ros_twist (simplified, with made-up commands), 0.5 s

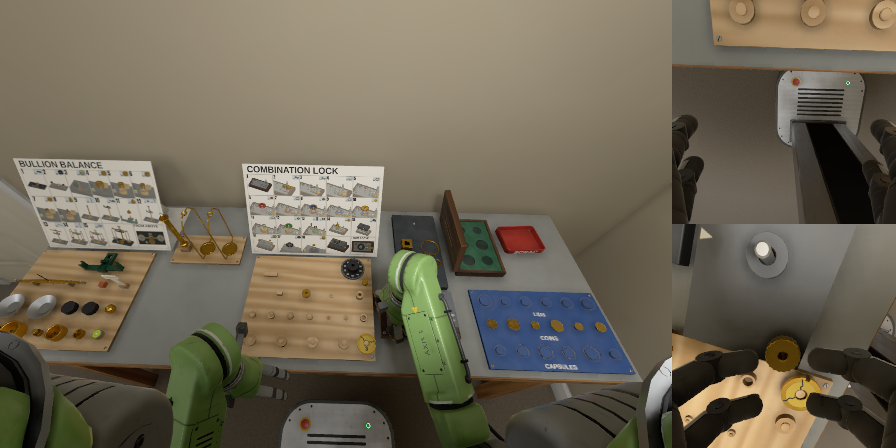R 349 -135 82, 0 0 -100, -94 -34 0, 32, tips 18 -24 131, 18 24 131, -18 24 131, -18 -24 131. L 188 187 121, 0 0 -100, 0 -100 0, 126, tips 18 74 147, 18 -74 147, -18 -74 147, -18 74 147. Base. Camera 105 2 796, 61 1 -79, 2 -100 0

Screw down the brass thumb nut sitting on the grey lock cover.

right_twist: {linear: {x: -0.021, y: -0.031, z: -0.017}, angular: {x: 0.00, y: 0.01, z: 2.24}}
right_gripper: {position: 0.024}
right_thumb: {thumb_x: 0.000, thumb_y: 0.009, thumb_z: -0.001}
right_index: {index_x: 0.000, index_y: -0.010, index_z: 0.000}
right_middle: {middle_x: 0.000, middle_y: -0.011, middle_z: 0.000}
right_ring: {ring_x: 0.000, ring_y: 0.010, ring_z: 0.000}
left_twist: {linear: {x: -0.001, y: 0.000, z: 0.000}, angular: {x: 0.00, y: 0.00, z: 0.00}}
left_gripper: {position: 0.126}
left_thumb: {thumb_x: 0.000, thumb_y: 0.000, thumb_z: 0.000}
left_index: {index_x: 0.000, index_y: 0.000, index_z: 0.000}
left_middle: {middle_x: 0.000, middle_y: 0.000, middle_z: 0.000}
left_ring: {ring_x: 0.000, ring_y: 0.000, ring_z: 0.000}
cmd_vel: {linear: {x: 0.000, y: 0.000}, angular: {z: 0.000}}
